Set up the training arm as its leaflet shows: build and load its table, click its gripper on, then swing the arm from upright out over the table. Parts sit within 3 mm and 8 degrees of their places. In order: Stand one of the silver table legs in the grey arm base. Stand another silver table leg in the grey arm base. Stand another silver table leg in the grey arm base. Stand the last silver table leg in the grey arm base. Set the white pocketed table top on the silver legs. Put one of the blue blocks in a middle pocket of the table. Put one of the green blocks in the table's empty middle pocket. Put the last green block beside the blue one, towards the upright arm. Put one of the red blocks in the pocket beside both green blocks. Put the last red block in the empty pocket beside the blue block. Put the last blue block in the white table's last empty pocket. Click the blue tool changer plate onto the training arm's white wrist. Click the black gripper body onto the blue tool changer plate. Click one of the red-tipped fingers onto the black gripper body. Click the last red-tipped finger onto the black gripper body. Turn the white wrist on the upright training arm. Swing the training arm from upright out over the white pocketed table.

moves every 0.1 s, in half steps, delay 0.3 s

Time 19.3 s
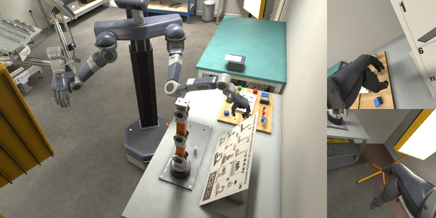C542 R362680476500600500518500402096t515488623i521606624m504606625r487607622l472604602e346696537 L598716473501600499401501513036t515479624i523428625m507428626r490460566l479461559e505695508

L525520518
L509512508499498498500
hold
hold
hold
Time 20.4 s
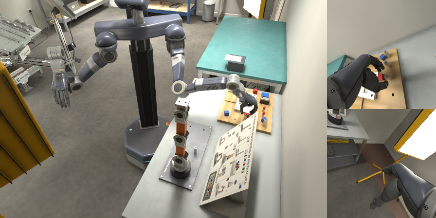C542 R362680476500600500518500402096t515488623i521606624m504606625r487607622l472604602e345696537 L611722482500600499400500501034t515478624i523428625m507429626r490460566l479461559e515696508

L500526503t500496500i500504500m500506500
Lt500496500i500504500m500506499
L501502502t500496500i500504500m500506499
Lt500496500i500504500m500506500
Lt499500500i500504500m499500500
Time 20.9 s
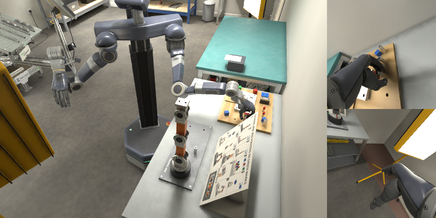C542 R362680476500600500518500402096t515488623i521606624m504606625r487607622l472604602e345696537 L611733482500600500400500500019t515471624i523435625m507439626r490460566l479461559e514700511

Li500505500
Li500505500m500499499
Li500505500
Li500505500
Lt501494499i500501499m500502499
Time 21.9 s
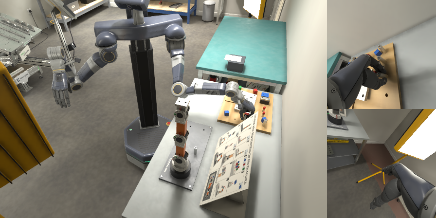C542 R362680476500600500518500402096t515488623i521606624m504606625r487607622l472604602e345696537 L611733482500600500400500500009t515467624i524444625m507442625r490460564l478461558e515700511

L494468499r500499498e494486489
L469462494500506500500r500499498l500499498e475490492
L440466490500512500500e453502500
L416476483500516500500e439514511
L402488482500516500500t500493498m500504498r500499499e432520522
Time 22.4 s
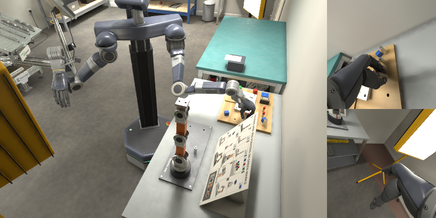C542 R362680476500600500518500402096t515488623i521606624m504606625r487607622l472604602e345696537 L610730481500600500400500500009t515468625i523444625m506443626r490460561l479460555e514699510

L398498480500518500500t500492498i500503499r500499498l500500499e430524529
L398504480501518502500t500491497i500504499m500505497l500499499e434524533
L400504479501518502500r499499498l500499498e441522538
L400504479498518501500e445520540
L400508479498518501500r500499498e447520543
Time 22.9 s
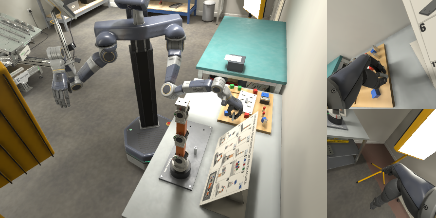C542 R362681476500600500518500402096t515488623i521606624m504606625r487607622l472604602e345696537 L588724476501600500401501514009t515467625i524444625m506443626r490458559l479459553e498703514

L401510480501518502500t500493498i499503499r500499499
L408510482501516502500t500492498
L422512484501514502500t501491498
L450516489501510502500t500492498
L475518495t500494498i499502499m500504498r500500501
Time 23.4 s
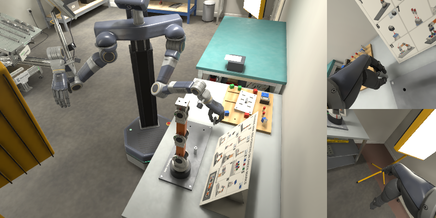C542 R362681476500600500518500402096t515488623i521606624m504606625r487607622l472604602e345696537 L557727470501600500405501532008t515467624i524445625m506443625r490457556l478458551e481710529

L492514499498502501500r500501501l500500501
hold
Lr500501501
hold
hold
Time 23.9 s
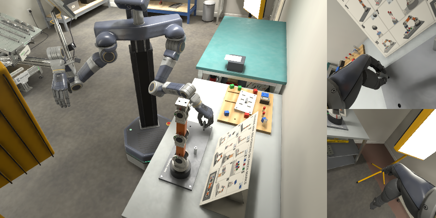C542 R362681476500600500518500402096t515488623i521606624m504606625r487607622l472604602e345696537 L547731467500600500408500538009t515467624i524445625m506443625r490458557l478458552e479712533

L503502503501500502500
L505504503
L504508502
L503512503498500501500
L503514503
L503512503
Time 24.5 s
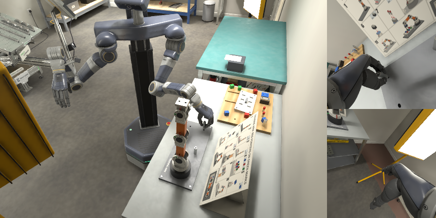C542 R362681476500600500518500402096t515488623i521606624m504606625r487607622l472604602e345696537 L548731467499600500408499538009t515467624i524445625m506443625r490458558l478458552e479712533

L501510502
L500506500
hold
L500500503
hold
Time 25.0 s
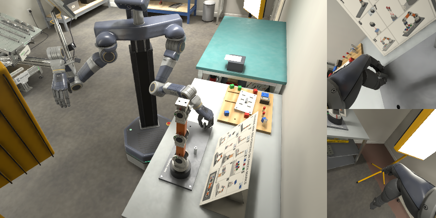C542 R362681476500600500518500402096t515488623i521606624m504606625r487607622l472604602e345696537 L548734467499600500408499538009t515467624i524445625m506443625r490458558l478458552e480713535

hold
hold
Lt500497499i500501499m500502499
L501498502t500501500i500501500m500501500
Lt500502500i500498500m500498500
Lt500502500i500497500m500497500
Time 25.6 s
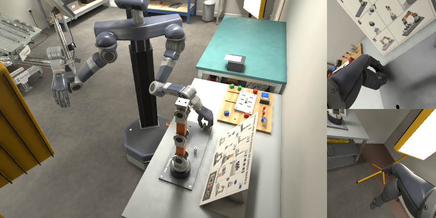C542 R362681476500600500518500402096t515488623i521606624m504606625r487607622l472604602e345696537 L548735467499600500408499538009t515467624i524445625m506443625r490458558l478458552e480713535

Lt500503500i500495500m500496500
Lt500506500i500490500m500492500r500500502l500500501
Lt500504500m500493500r500501505l501502503
L501494502l500501502
L503480503t500505500i500493500m500493500r500501505l501502504
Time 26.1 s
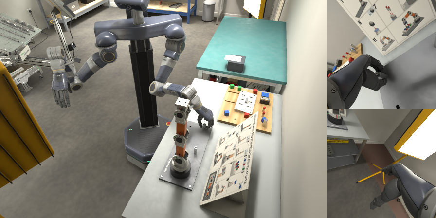C542 R362681476500600500518500402096t515488623i521606624m504606625r487607622l472604602e345696537 L548735467499600500408499538015t515470624i524442625m506440625r490458558l478458552e480713535

L503460503r500501503e491480479
L503436503r500500502l501501503
L507418502500498500500r500500502
L521410504500494500500r500500501l500500502
L541410505500488500500
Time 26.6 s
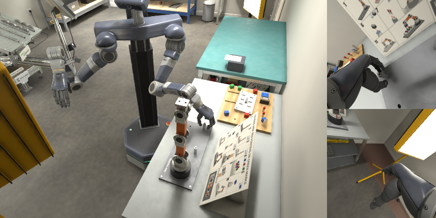C542 R362680476500600500518500402096t515488623i521606624m504606625r487607622l472604602e345696537 L548730467499600500408499538033t514477624i524430625m506429625r490460564l479461557e479711533

L564424509500482500500
L583440513500476500500e539446437
L594456514500474500500e548452442
L598470513500472500500e559460452
L602482515500470497500e565468462
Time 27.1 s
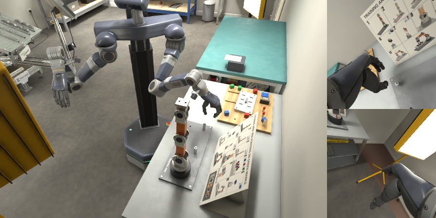C542 R362681476500600500518500402096t515488623i521606624m504606625r487607622l472604602e345696537 L558706469499600500404499528036t514479624i524428625m506428625r490460566l479461559e484696514

L602494515500470497500e568472470
L602510515499470498500e569480477
L601524513499470498500
L598534513499470498500
L595542512499472498500
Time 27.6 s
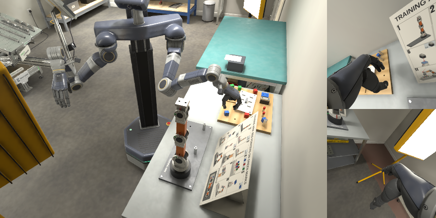C542 R362680476500600500518500402096t515488623i521606624m504606625r487607622l472604602e346696537 L583700471499600500400499504036t514479624i524428625m506428625r490460566l479461559e498688505

L592546515499474498500
L588548513499474498500
L579548511500476500500
L564544509500482500500
L539536507499488498500
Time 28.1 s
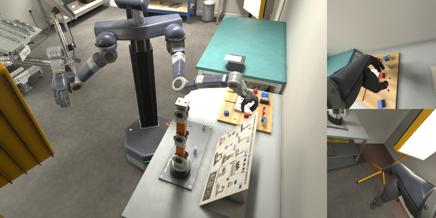C542 R362680476500600500518500402096t515488623i521606624m504606625r487607622l472604602e345696537 L612711475500600500403500474036t514479624i524428625m506428625r490460566l479461559e522685503

L517526505
L504512502
hold
hold
L500500503
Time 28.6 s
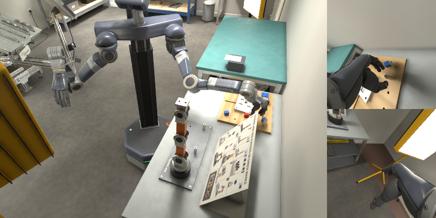C542 R362680476500600500518500402096t515488623i521606624m504606625r487607622l472604602e345696537 L624721476500600500407500462036t514479624i524428625m506428625r490460566l479461559e532684506

hold
hold
L500514503t501498500i500501500m500502500e497500500
L498530504502498499500t501495500i500504500m500505500
L497542503m500505500
L498544501500500500500t500495500i500504500m500505500
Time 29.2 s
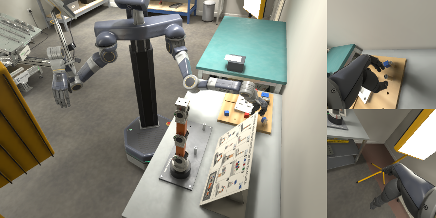C542 R362680476500600500518500402096t515488623i521606624m504606625r487607622l472604602e345696537 L624722476500600500407500462036t514479624i524428625m506428625r490460566l479461559e531685506

L501536502t500496500i500504500m500505500
L501524502t500496500i500504500m500505500
L500510503t500496500i500504500m500505500
Lt500496500i500504500m500505500
L500500503t500496500i500504500m500505500
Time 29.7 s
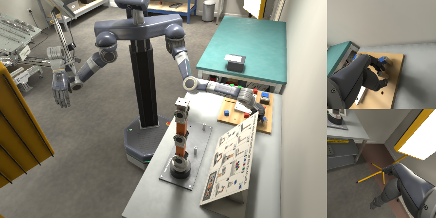C542 R362680476500600500518500402096t515488623i521606624m504606625r487607622l472604602e345696537 L623733476500600500408500462021t515472624i524435625m506436625r490460566l479461559e531689508

Lt500496500i500504500m500505500
Lt500496500i500504500m500505500
Lt500501500i500504500m500500499
Li500504500m500500499
Lt500498499i499500500m500502499
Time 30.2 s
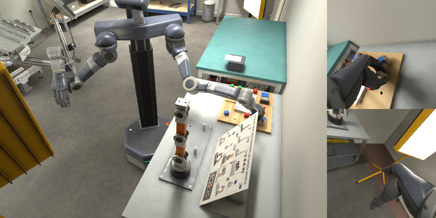C542 R362680476500600500518500402096t515488623i521606624m504606625r487607622l472604602e345696537 L623733477500600500408500462011t515467625i524440625m506442626r490460566l479461559e531689508

Lt500491498i499501499m500505499r500500499
Lr500500497l501500497
Li500502499
Li500503499r500500497
L501496502m500505498r500500497l500500498
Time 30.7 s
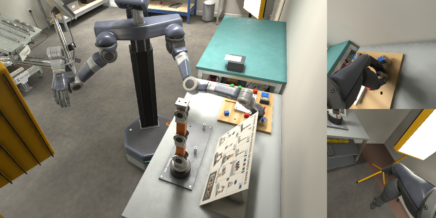C542 R362680476500600500518500402096t515488623i521606624m504606625r487607622l472604602e345696537 L623733477500600500408500462009t516467624i523442625m506443626r490460565l479461559e531689508

L501482502l500500498
L500464503r500500497l500499498
L498438501r500499498l500499498
L493418498500502500500t500492498r500499498
L472414492500508500500l500499499e477470478
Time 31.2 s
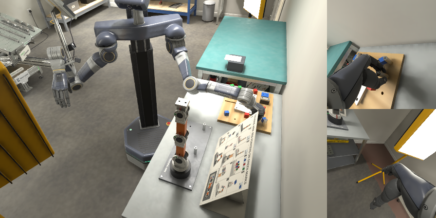C542 R362680476500600500518500402096t515488623i521606624m504606625r487607622l472604602e345696537 L624729477500600500408500462009t516466625i524442625m507443626r490460561l479461555e531688507

L448424481500516500500r499499498l500499499e454480478
L423450472500522500500m499506497l500499499e436498485
L409476468500526500500t500491497i499503499l500499499e425516494
L402500466501528502500r500499499l500499499e422526502
L404510465501530502500r500499499e425528510
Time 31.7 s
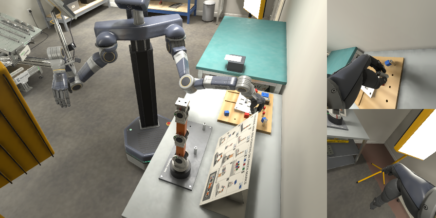C542 R362680476500600500518500402096t515488623i521606624m504606625r487607622l472604602e345696537 L613710472501600500404501472009t516466625i524442625m507443626r490459558l478459553e522683502

L404516465500530500500r500499499l500500499e427528515
L405518466500530500500
L404518465500528500500
L404516465500528503500
L404516465500530503500
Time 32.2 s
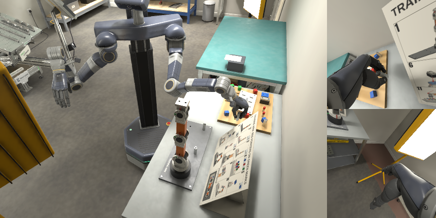C542 R362680476500600500518500402096t515488623i521606624m504606625r487607622l472604602e345696537 L586712462501600500400501500008t516466624i523442625m506443625r490458557l478458551e501691506

L405518466500530500500e448518527
L405518466500528500500
L404518465498528501500
L404518465500528503500
L405518466501530502500
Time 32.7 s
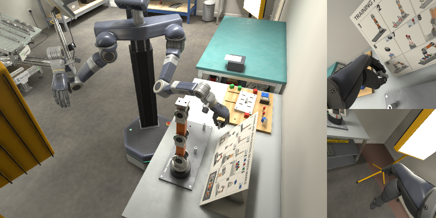C542 R362681476500600500518500402096t515488623i521606624m504606625r487607622l472604602e345696537 L562717453501600500403501525008t516466624i523442625m506443625r490457557l478458551e489696512

L405518466500530500500e468506524
L407518465500528500500e469502523
L406518464498528501500e474502519
L405518466498528501500
L413520470500528500500
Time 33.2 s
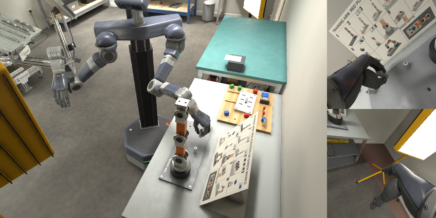C542 R362680476500600500518500402096t515488623i521606624m504606625r487607622l472604602e345696537 L536722443501600500413501550008t516466624i523442625m506443625r490457557l478458551e478700520

L426520473500524500500
L452522482498516501500
L475522492t499492498m500507497r500499499
L492514499
hold
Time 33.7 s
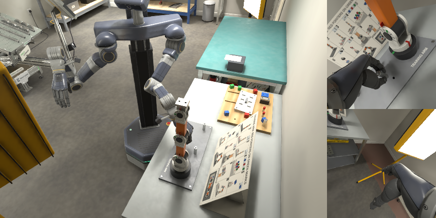C542 R362681476500600500518500402096t515488623i521606624m504606625r487607622l472604602e345696537 L512728434501600500428501569008t516466624i523442625m506443625r490457557l478458551e473701524

hold
L503498503501502502500
hold
hold
hold
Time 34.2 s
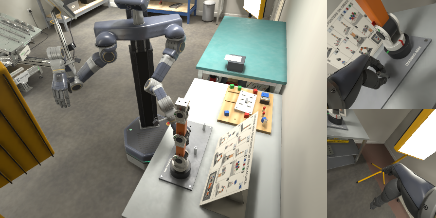C542 R362680476500600500518500402096t515488623i521606624m504606625r487607622l472604602e345696537 L510730433500600500429500570009t515467625i523442625m507444625r490457556l478458551e473702525

L503502500
L503504500
L503508503
L503512503
L501512502
L501512502
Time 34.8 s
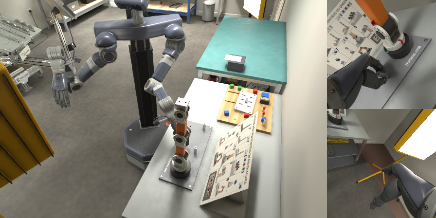C542 R362681476500600500518500402096t515488623i521606624m504606625r487607622l472604602e345696537 L511731433500600500429500571009t515467625i523442625m507444625r490457556l478458551e473702525

L501510502
L503506503
L503502503
hold
hold
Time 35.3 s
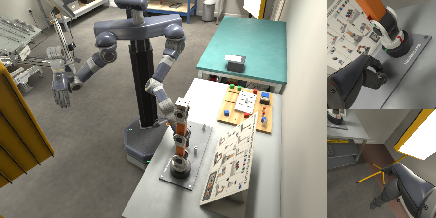C542 R362681476500600500518500402096t515488623i521606624m504606625r487607622l472604602e345696537 L511734433500600500430500571009t515467625i523442625m507444625r490457556l478458551e474703526

Lt500495499i500501500m499503499
L501498502t500501500i500501500m500501500
Lt500502500i500498500m500498500
Lt500503500i500497500m501497500
Lt500503500i500495500m500496500
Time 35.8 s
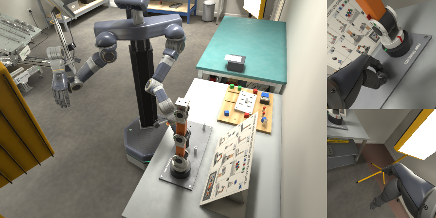C542 R362681476500600500518500402096t515488623i521606624m504606625r487607622l472604602e345696537 L511734433500600500429500571010t516467625i524442625m506443626r490457556l478458551e474703526

Lt500506500i500493500m500490500r500501502l500501501
Lt500504500i500494500m500492500r500502505l500500503
L500494503t500501500i500497501m500495500r500501504l500501504
L500480503t500505500i500493501m500493500r500503504l501503504
L501460502i500494500r500502504l501502505
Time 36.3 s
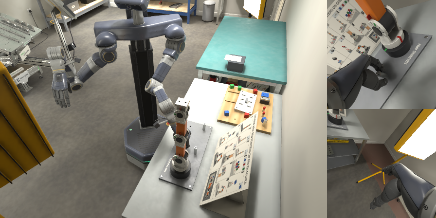C542 R362681476500600500518500402096t515488623i521606624m504606625r487607622l472604602e345696537 L511734433500600500429500571022t515473625i524436625m507436626r490457557l478459552e474703526

L504434502e488470482
L510416510e485464479
L529416526r500500502l501500502e490472482
L553426542
L571448555
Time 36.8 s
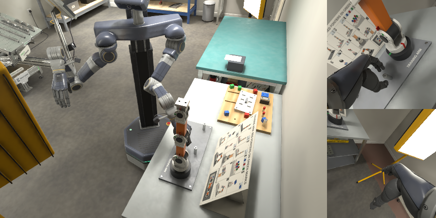C542 R362680476500600500518500402096t515488623i521606624m504606625r487607622l472604602e345696537 L511724433500600500429500571035t515478625i524428625m507427626r490460564l478461558e473700524

L583470564r500499501
L587488568
L587498568e520514499
L586504567e522514498
L586506567e526514494
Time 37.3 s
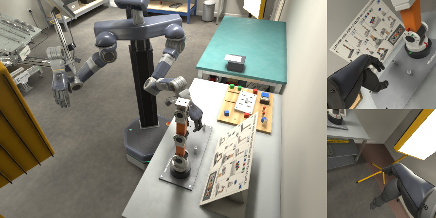C542 R362680476500600500518500402096t515488623i521606624m504606625r487607622l472604602e345696537 L530709448500600500430500571036t515479625i524428625m507427626r490460566l479461560e474699521

L587508568
L589508564
L594508555
L599508545
L603508535e562488468
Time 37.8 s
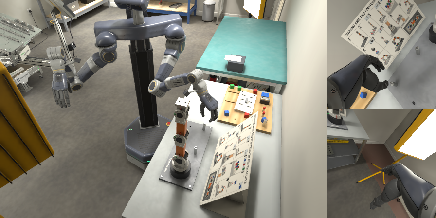C542 R362681476500600500518500402096t515488623i521606624m504606625r487607622l472604602e345696537 L551711465500600500430500571036t515479625i524428625m507427626r490460566l479461560e480702520

L606508522e566480464
L607508514e574478468
L608508509e579478474
L609506504e582474477
L608506499e583472481
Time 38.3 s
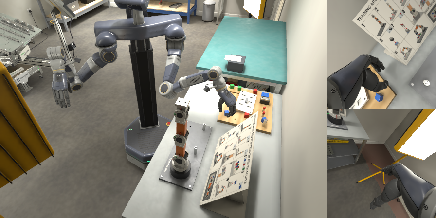C542 R362681476500600500518500402096t515488623i521606624m504606625r487607622l472604602e345696537 L581713474499600501430499571036t515479625i524428625m507427626r490460566l479461560e501698511

L607506495e584470488
L609508494e587468496
L609510494e589468505
L604510495e589466510
L596510494e584466517
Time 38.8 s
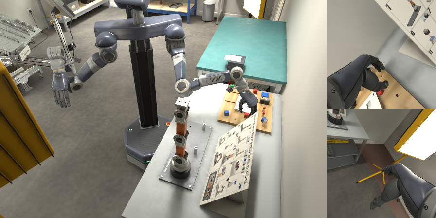C542 R362680476500600500518500402096t515488623i521606624m504606625r487607622l472604602e345696537 L608715474499600501430499571036t515479625i524428625m507427626r490460566l479461560e520692506

L583512494e572470521
L556518496
L529520497
L509512498
hold
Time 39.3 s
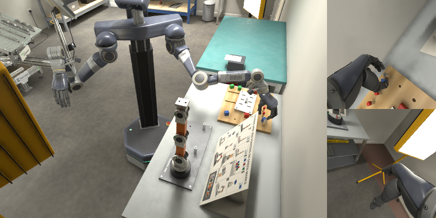C542 R362680476500600500518500402096t515488623i521606624m504606625r487607622l472604602e345696537 L634719472499600501430499571036t515479625i524428625m507427626r490460566l479461560e544682510

hold
hold
hold
hold
hold
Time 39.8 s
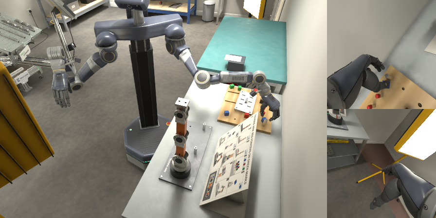C542 R362680476500600500518500402096t515488623i521606624m504606625r487607622l472604602e345696537 L636721472500600500430500571036t515479625i524428625m507427626r490460566l479461560e547682512

L498498501
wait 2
L498502501t500498500i500501500m500502500
L499514498t500494500i500505500m500506500
L499528498
L500540500499500498500t500494500i500505500m500506500
L500544503t500495500i500505500m500506500
L498538501t500495500i500505500m500506500
L498524501t500495500i500505500m500506500
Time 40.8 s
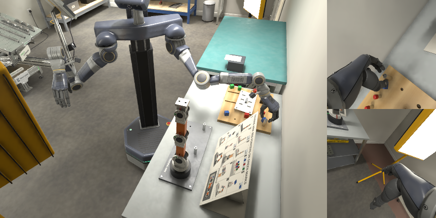C542 R362680476500600500518500402096t515488623i521606624m504606625r487607622l472604602e345696537 L636725471500600500430500571026t515473625i524432625m507433626r490460566l479461560e546684513

L498510501t500495500i500505500m500506500
L500502503t499495500i500505500m500506500
Lt499499499i500505500m500501499
Li500505500
Li500506500
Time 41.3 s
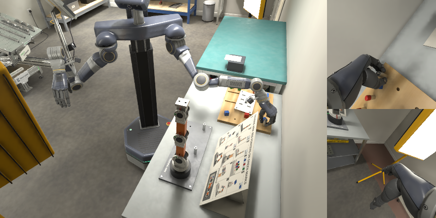C542 R362680476500600500518500402096t515488623i521606624m504606625r487607622l472604602e345696537 L636733471500600500430500571012t516467625i524440625m507441626r490460566l479461560e546687514

Lt500495499i500501499m499503499
Lt501490498i499501499m499505499r500500498l500500498
Lt501491498r500500497l500500497
Li499502499
Li499503499m500505498r500500497l501500497
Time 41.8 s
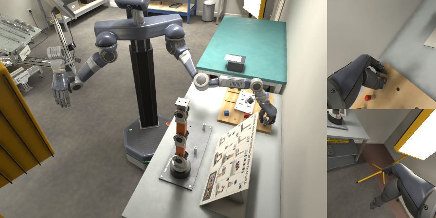C542 R362680476500600500518500402096t515488623i521606624m504606625r487607622l472604602e345696537 L636733471500600500430500571010t515468624i524445626m507441625r490460566l479461560e546687514

Lr500500497
Ll501499498
L500496500r500499497l500499498
L500482500i500504499
L497466503l500499498
